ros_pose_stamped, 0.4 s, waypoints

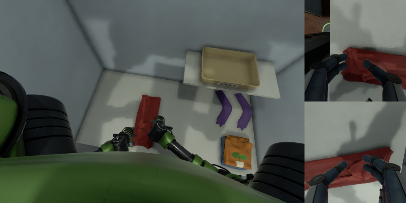R 283 21 85, 0 9 -100, -100 10 1, 35, tips 0 -27 146, 12 25 147, -12 25 147. L 187 161 73, 0 -9 -100, 99 11 -1, 35, tips 0 26 146, 12 -25 147, -12 -25 147. Base. Camera 88 10 967, 39 7 -92, 19 -98 0
right_pose: {position: {x: 0.2831, y: 0.0206, z: 0.0851}, orientation: {x: -0.671, y: 0.740, z: 0.032, w: 0.029}}
right_gripper: {position: 0.0346}
right_thumb: {thumb_x: 0.0000, thumb_y: -0.0267, thumb_z: 0.1458}
right_index: {index_x: 0.0115, index_y: 0.0252, index_z: 0.1466}
right_middle: {middle_x: -0.0115, middle_y: 0.0249, middle_z: 0.1466}
left_pose: {position: {x: 0.1874, y: 0.1609, z: 0.0730}, orientation: {x: 0.668, y: 0.743, z: -0.033, w: 0.029}}
left_gripper: {position: 0.0346}
left_thumb: {thumb_x: 0.0000, thumb_y: 0.0265, thumb_z: 0.1456}
left_index: {index_x: 0.0115, index_y: -0.0252, index_z: 0.1466}
left_middle: {middle_x: -0.0115, middle_y: -0.0252, middle_z: 0.1465}
base: {forward: 0.0000, left: 0.0000, turn_left: 0.000}

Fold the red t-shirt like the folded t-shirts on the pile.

right_pose: {position: {x: 0.2828, y: 0.0266, z: 0.0853}, orientation: {x: -0.672, y: 0.740, z: 0.032, w: 0.030}}
right_gripper: {position: 0.0343}
right_thumb: {thumb_x: 0.0000, thumb_y: -0.0266, thumb_z: 0.1459}
right_index: {index_x: 0.0115, index_y: 0.0247, index_z: 0.1465}
right_middle: {middle_x: -0.0115, middle_y: 0.0248, middle_z: 0.1465}
left_pose: {position: {x: 0.1873, y: 0.1682, z: 0.0728}, orientation: {x: 0.664, y: 0.746, z: -0.033, w: 0.030}}
left_gripper: {position: 0.0350}
left_index: {index_x: 0.0115, index_y: -0.0250, index_z: 0.1466}
left_middle: {middle_x: -0.0115, middle_y: -0.0250, middle_z: 0.1466}
base: {forward: 0.0000, left: -0.0040, turn_left: 0.000}
